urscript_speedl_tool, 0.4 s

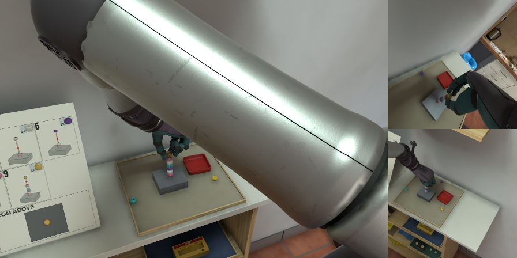R -51 513 623, -1 100 0, 76 0 65, 12, tips 15 33 125, 24 59 126, 7 60 125, -10 40 66, -21 39 59. Camera 630, 1 57 82, 100 -2 0

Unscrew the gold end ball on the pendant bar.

speedl(in_tool([0.001, -0.001, 0.000, 0.01, -0.01, 0.11]), a=5)
rq_move(255)
set_thumb([0.000, 0.013, 0.000])
set_index([-0.001, -0.008, 0.000])
set_middle([0.000, -0.007, 0.001])
set_ring([0.000, 0.000, 0.000])
set_little([0.000, 0.000, 0.000])
